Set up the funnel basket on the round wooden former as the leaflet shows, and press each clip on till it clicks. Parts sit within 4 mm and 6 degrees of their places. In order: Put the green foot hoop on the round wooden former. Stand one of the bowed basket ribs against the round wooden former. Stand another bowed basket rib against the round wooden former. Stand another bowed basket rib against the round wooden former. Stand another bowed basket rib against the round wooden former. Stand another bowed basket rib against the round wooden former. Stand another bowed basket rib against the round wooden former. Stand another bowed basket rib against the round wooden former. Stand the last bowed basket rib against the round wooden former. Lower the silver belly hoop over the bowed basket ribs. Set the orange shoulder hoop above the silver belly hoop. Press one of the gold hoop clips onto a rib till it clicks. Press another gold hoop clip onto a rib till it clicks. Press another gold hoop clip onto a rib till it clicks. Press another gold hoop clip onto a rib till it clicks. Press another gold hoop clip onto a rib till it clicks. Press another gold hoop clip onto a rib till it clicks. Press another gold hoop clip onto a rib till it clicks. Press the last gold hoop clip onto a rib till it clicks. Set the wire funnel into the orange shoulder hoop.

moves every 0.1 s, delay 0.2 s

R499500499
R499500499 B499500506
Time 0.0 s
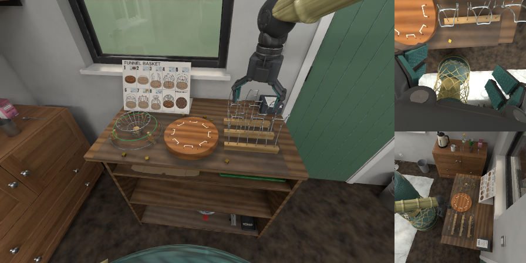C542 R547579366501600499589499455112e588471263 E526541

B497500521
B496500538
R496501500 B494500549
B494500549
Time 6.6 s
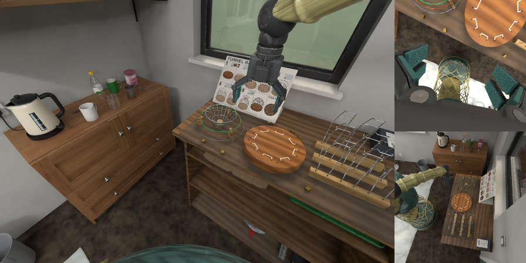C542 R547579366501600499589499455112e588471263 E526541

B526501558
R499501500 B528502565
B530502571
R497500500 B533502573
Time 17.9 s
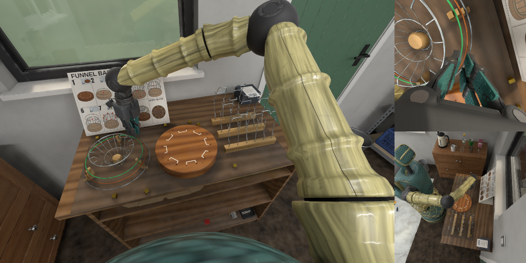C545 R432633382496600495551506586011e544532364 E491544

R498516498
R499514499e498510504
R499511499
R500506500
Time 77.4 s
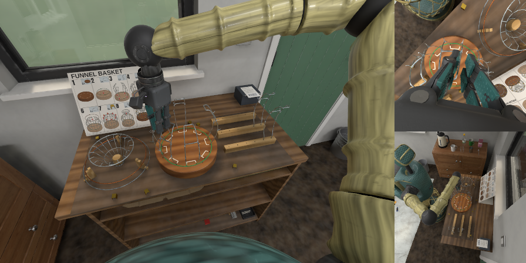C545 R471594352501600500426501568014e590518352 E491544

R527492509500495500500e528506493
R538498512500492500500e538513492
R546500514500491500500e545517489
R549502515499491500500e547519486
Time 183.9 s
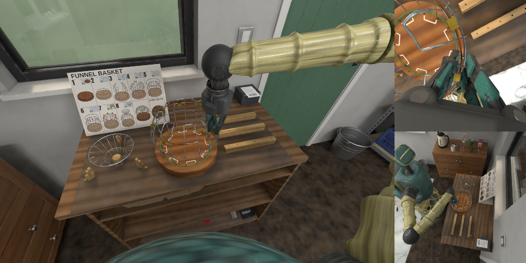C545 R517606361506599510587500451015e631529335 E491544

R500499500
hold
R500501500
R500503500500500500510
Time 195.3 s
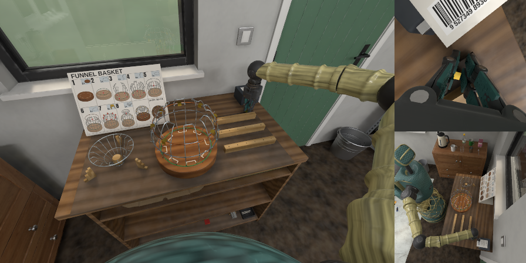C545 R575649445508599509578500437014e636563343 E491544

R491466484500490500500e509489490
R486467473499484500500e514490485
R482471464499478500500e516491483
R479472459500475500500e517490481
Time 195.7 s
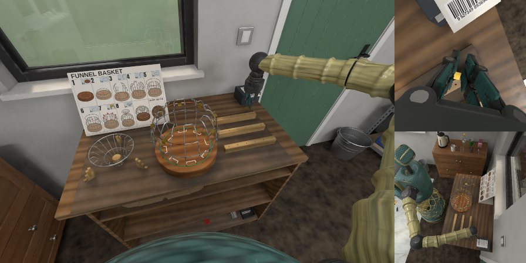C545 R572636441506599511584500446014e639559340 E491544

R478472458499475500500e515493483
R477471458499474500500e513494485
R477472458499474500500e512493485
R478473457499474500500e511494486
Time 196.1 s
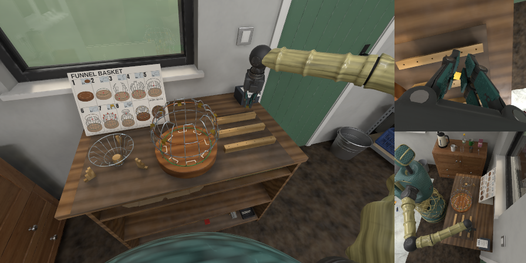C545 R563624423503599512598500480014e646555332 E491544

R478472457499474500500
R477472458499474500500
R477472458499475500500
R477472458499474500500e505494492
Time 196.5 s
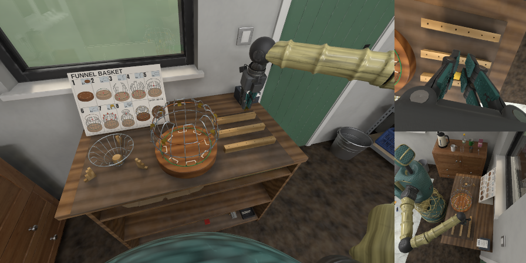C545 R554612405498599513598500518014e651552326 E491544

R477472458499474500500e503494494
R474475458499474500500e499493498
R470477459499473500500
R465481461499473500500
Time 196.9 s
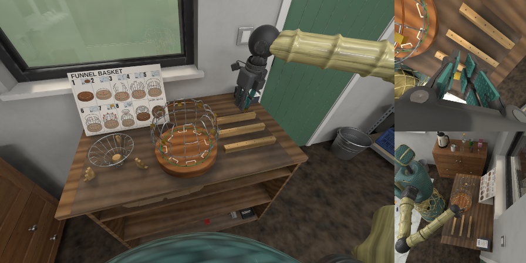C545 R544600387494599511584499554014e653548322 E491544

R462485463499474500500
R460487464499474501500e481489516
R458489464499474501500e479490519
R458490465499474501500e476487519
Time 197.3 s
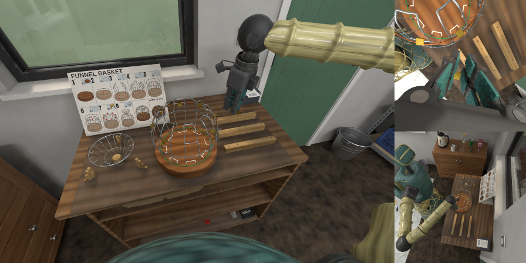C545 R529593371491599508557499582014e649543324 E491544

R458489465499474500500e471486521
R457489465499474500500e469486522
R458490465499474501500e468486521
R460493466499476501500e468487520
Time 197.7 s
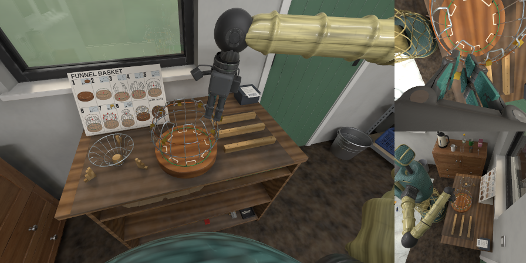C545 R512588356489599503522500598014e639537333 E491544

R464498469500478501500e468491520
R471510477499482501500e475499518
R480521485499488501500e482506515
R490524492499494500500e489510512
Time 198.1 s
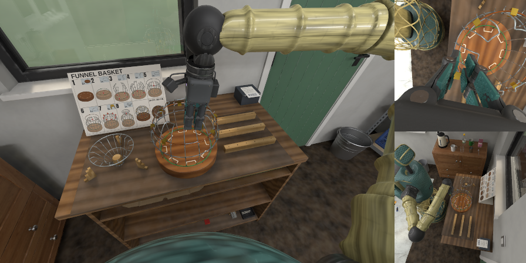C545 R496586342488599499488499599014e625532341 E491544

R496520496
R498511499500499501500
hold
R500500499500500500500
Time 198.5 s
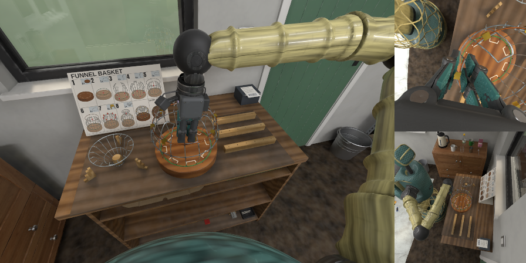C545 R492595339488599497480501598014e619534346 E491544

hold
R499501500
R498505503
R498510506
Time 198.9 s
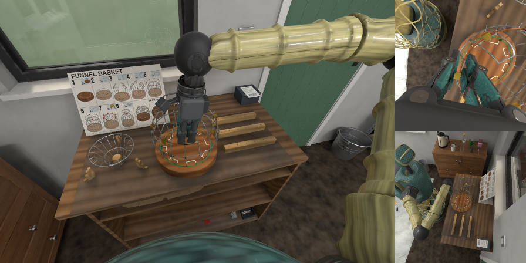C545 R492596339488599497479500598014e619535347 E491544

R498513506501501500500
R498515505
R498515502e497508505
R498514500e497509505
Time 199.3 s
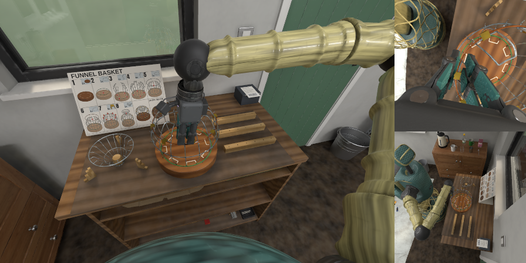C545 R491600341488599498480500598014e619536347 E491544

R498513500
R499511500
R499510500
hold
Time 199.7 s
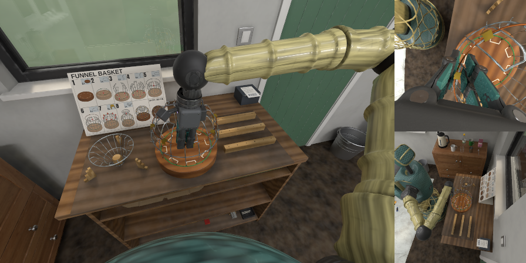C545 R491605342488599498480500598014e617539350 E491544

R500510501
hold
R500508500
R499502501
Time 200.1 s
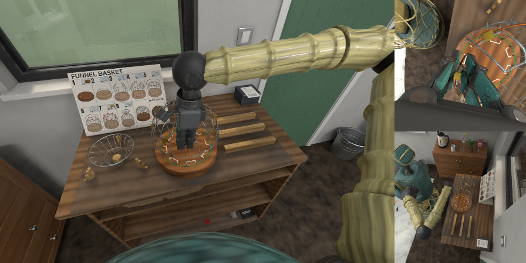C545 R491605342489599498480499598014e617538350 E491544

R499497501
R500496500
hold
hold
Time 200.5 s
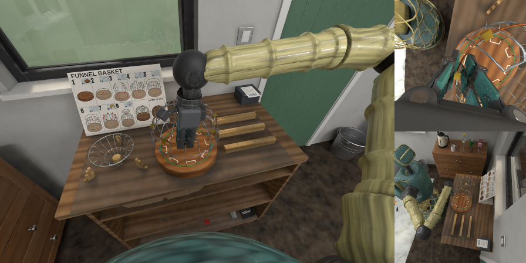C545 R491605341488599498480500598014e617538349 E491544

R499499500
hold
R500501500
R500503500500500500510
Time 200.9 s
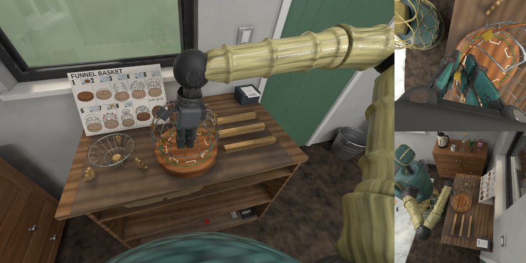C545 R491604342488599498480500598014e618538349 E491544

R499502500500500500505
hold
hold
R500499499
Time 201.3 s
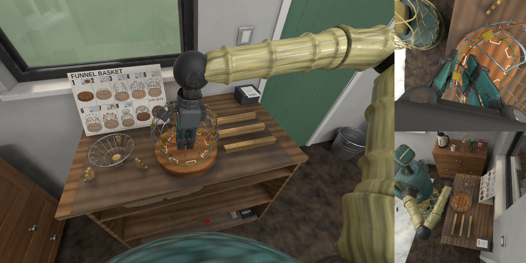C545 R491605342488599498480500598019e617538349 E491544

R501492499e502500499
R503483498e503496496
R505477492e505490492
R505474485500500500491e505488491
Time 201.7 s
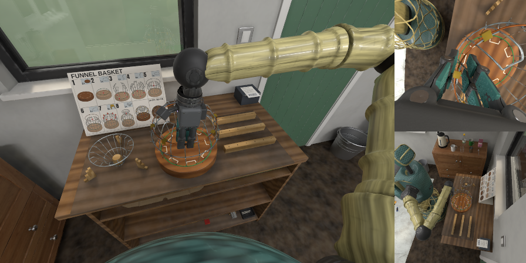C545 R491603341488599498480500598019e618538349 E491544

R503471488500500499500e502486492
R499471495e496486495
R490480500500499499500
R480492502500499498500
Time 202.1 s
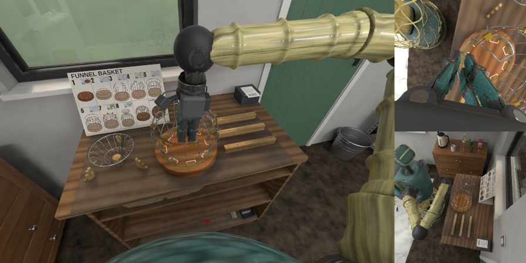C545 R493591337489599498480499598010e620533346 E491544

R466503505
R456511506500500498500e453493521
R451515506500499498500e447497523
R449516506e445498521
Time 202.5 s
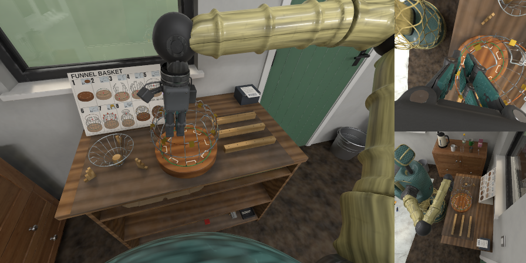C545 R482589339491600498479500598010e610527348 E491544

R449516506501500499500e444499518
R448516506501500499500e444500515
R448517507501499499500e444503513
R449518509501499499500e445505511
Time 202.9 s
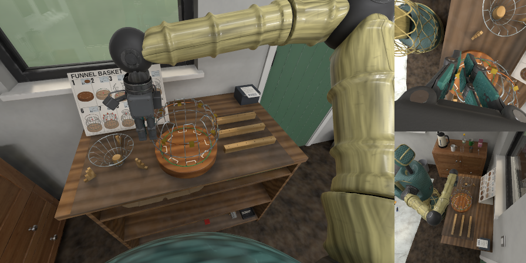C545 R461595341494600498478500598010e586526358 E491544

R450518511501499499500e447507509
R451518513501500499500e448509507
R451519514501500499500e449511505
R452519516501499499500e450512503
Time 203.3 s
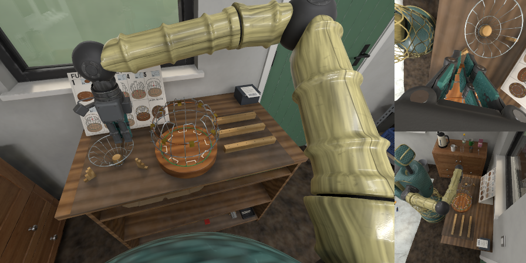C545 R439603346497600498477501597010e562528363 E491544

R452519516501499499500e451513501
R453520516e453515500
R460524513502500500500e460516500
R470526510502500500500e468517500
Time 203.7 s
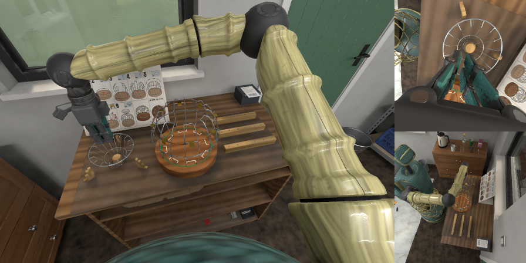C545 R418611352500600499476501597010e539533364 E491544

R483524507501499500500
R494520504
R499511501
hold
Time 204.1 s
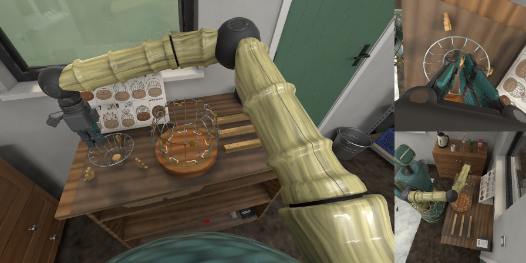C545 R407621356501600499475501597010e525540364 E491544

hold
hold
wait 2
R501500500
hold
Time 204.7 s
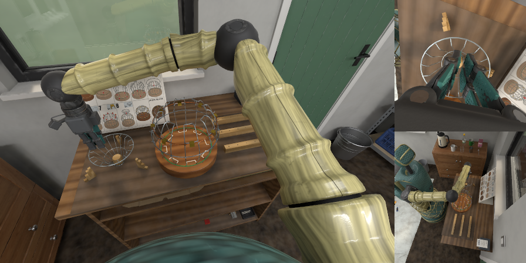C545 R407623356500600500475500597010e525541364 E491544

R501500501
hold
R500500500
hold
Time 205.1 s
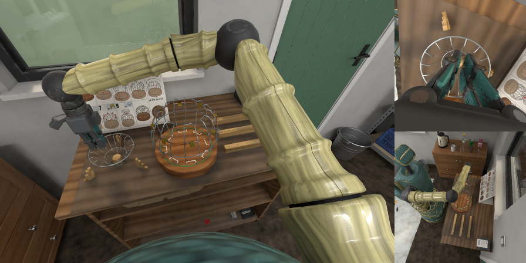C545 R407623356500600500475500597010e525541365 E491544

R499504499
R498511499
R498518500e495510502
R498521500500501500500e496513503
R499521500e497512503
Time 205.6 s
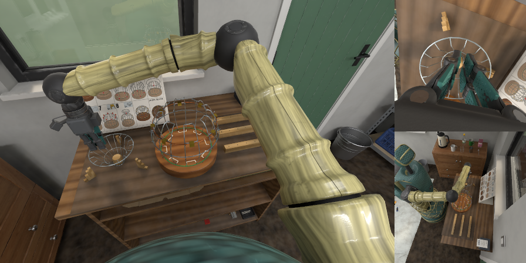C545 R407625356500600500475500597010e524542365 E491544

R500518500e498508502
R500512499e498505501
R500505499e499504501
R500501500
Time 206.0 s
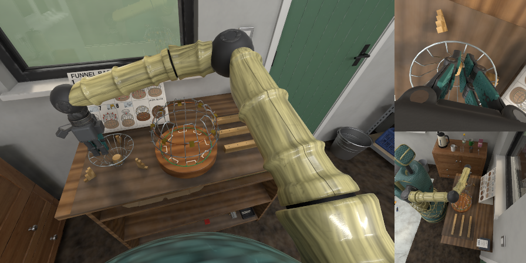C545 R406634356500600500476500597010e523547366 E491544

hold
R500500500500500500490
hold
hold
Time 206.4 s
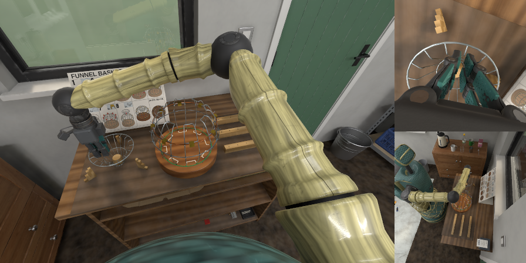C545 R406635356500600500476500597010e523548366 E491544

hold
R500495499
R500486499
R501474500e504487497
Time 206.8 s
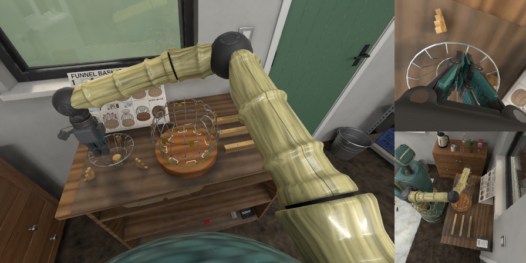C545 R406635356500600500476500597001e523548366 E491544

R502461500e506482496
R508454501e513478496
R518452503e520475496
R524453504e527477497
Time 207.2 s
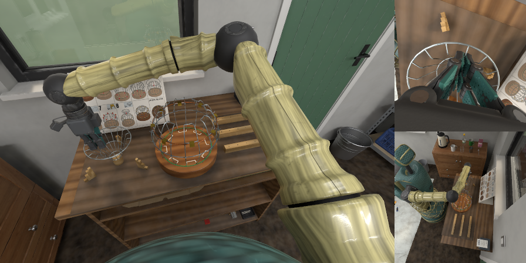C545 R407622356500600500476500597001e525542365 E491544

R528454504e530479497
R528455504e530478495
R528455504e529478494
R528455504e529480494
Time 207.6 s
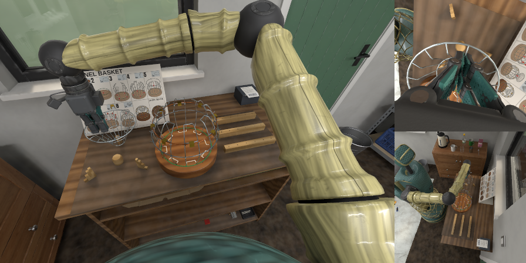C545 R418602358500600500476500597001e536532363 E491544

R529455505e529480493
R531458505e531482492
R535461505e534485492
R541469506e539490494
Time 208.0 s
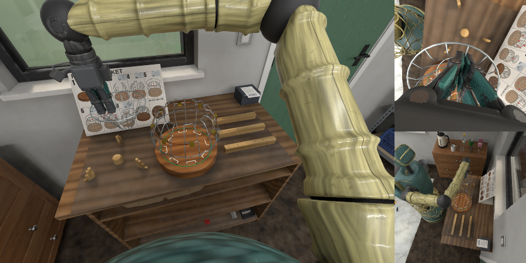C545 R430583360500600500476500597001e549523360 E491544

R547479509e545495495
R551489510e548501495
R553495510e550505494
R552499510e549507493
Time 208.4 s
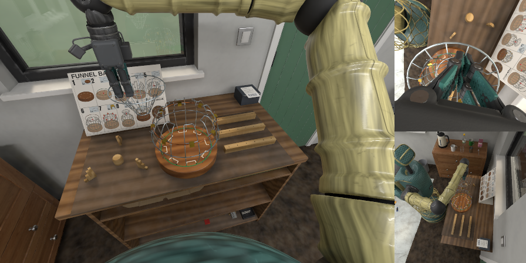C545 R448571363499600500476500597001e566519358 E491544

R551501510e548508492
R545508509e542510493
R535517507e533513496
R522528505e521516501
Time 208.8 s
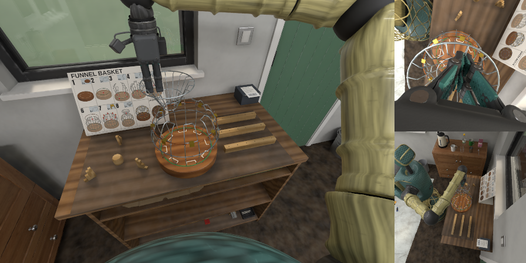C545 R471571367499600500477500597001e588521354 E491544

R510537502e511518505
R503537500e504516506
R500528500e500512505
R500516500
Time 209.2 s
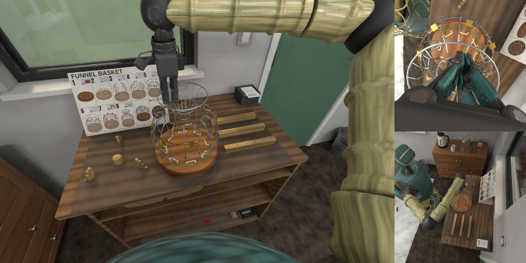C545 R479584369500600500476500597001e598528354 E491544

R500506500
hold
hold
hold
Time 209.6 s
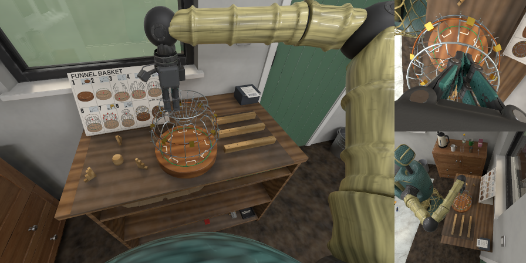C545 R479590369500600500476500597001e599532356 E491544

hold
R499500499
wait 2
R499499500
hold
R500500500
R500505500
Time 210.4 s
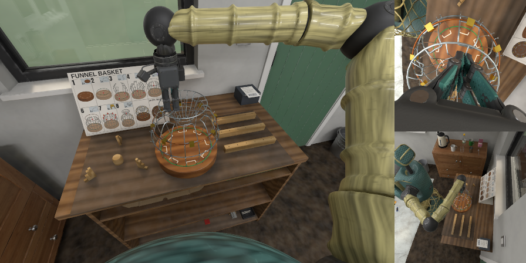C545 R479590369500600500476500597001e599532356 E491544

R500510500500499500500
R500513501
R500514501500499500500
R500512501
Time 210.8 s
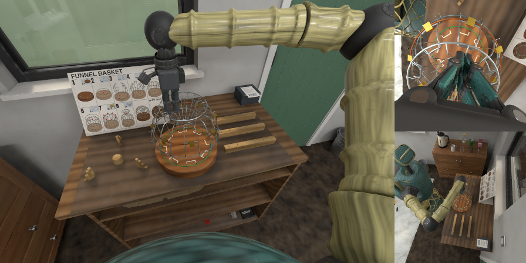C545 R479593369500600500475500597001e599532356 E491544

R500508500e500505502
R500504499e500505502
hold
hold
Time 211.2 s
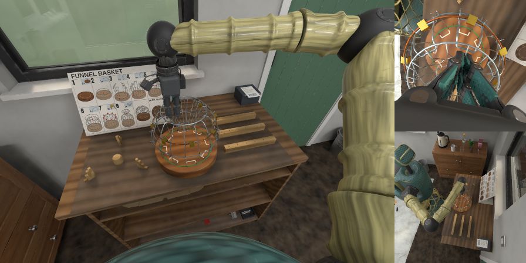C545 R479598369500600500475500597001e599534357 E491544

hold
R499500500500499500510
R499500500500499500504
R500495500
R500486500
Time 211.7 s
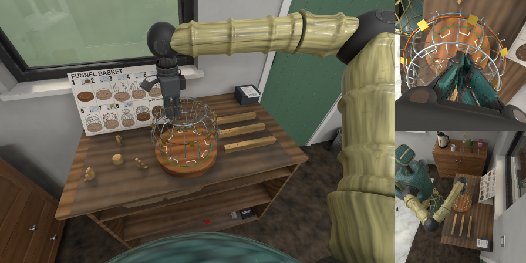C545 R479598369500600500474500597006e599535357 E491544

R500475498
R500464496e500485493
R502457490500500500540e501483491
R504456481500500500540e504480489
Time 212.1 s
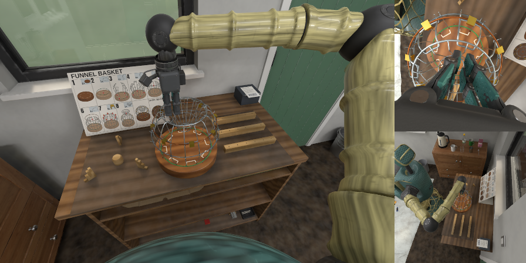C545 R479592369500600500474500597010e599532356 E491544

R506458475500500499540e506478487
R506460473500500499540e505480487
R505468478500500500540e505484489
R504477484500500500534e504489492
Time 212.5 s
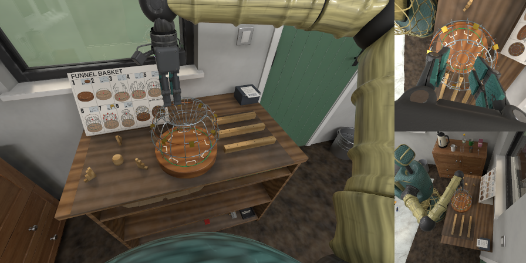C545 R481574362500600500474500597055e600524351 E491544

R503488491
R501495496
hold
hold
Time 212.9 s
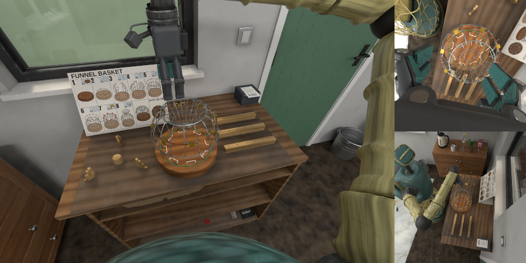C545 R483563355500600501474499597100e602518347 E491544

hold
hold
hold
hold
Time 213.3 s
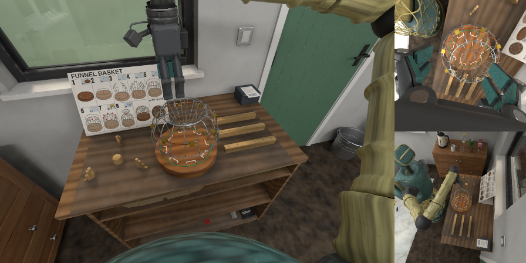C545 R483563354500600500474500597100e602518347 E491544

hold
hold
hold
hold
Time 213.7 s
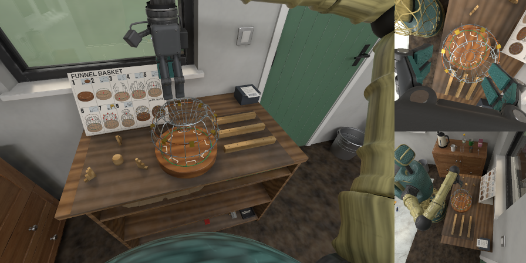C545 R483563354500600500474500597100e602518347 E491544

done
